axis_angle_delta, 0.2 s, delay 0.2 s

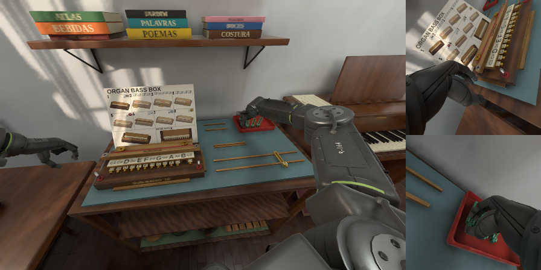R 640 -524 50, 4 -2 -100, 89 -45 4, 19, tips 13 25 104, 20 57 105, 5 56 105, -8 36 47, -18 35 43. L 593 271 152, 0 0 -100, -60 80 0, 32, tips 12 -17 104, 20 -62 105, 5 -61 105, -8 -34 55, -18 -32 50. Base. Head -24 40. Camera 132 -35 520, 70 -31 -64, -41 -91 0

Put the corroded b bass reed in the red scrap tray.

right position: -0.1 -0.1 -1.8; rotation: -0.43 -0.53 0.73 0.1; gripper: 1.9; thumb: 0.0 -0.1 0.0; index: 0.0 0.1 0.0; middle: 0.0 0.1 0.0; ring: 0.0 0.0 0.0; little: 0.1 -0.1 0.1
left position: 0.0 0.0 0.0; gripper: 3.2; thumb: 0.0 0.0 0.0; middle: 0.0 0.1 0.0; ring: 0.0 0.0 0.0; little: 0.1 0.0 0.0
base: 0.0 0.0 0.0
head: 0.1 0.0
